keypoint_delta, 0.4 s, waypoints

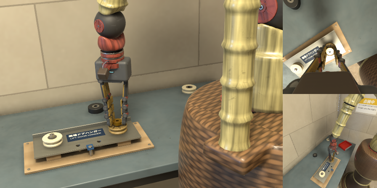R -93 478 953, 0 100 1, 98 1 -20, 27. Camera 557, -2 39 92, 100 5 0

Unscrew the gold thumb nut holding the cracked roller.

R501500498530501477470501521
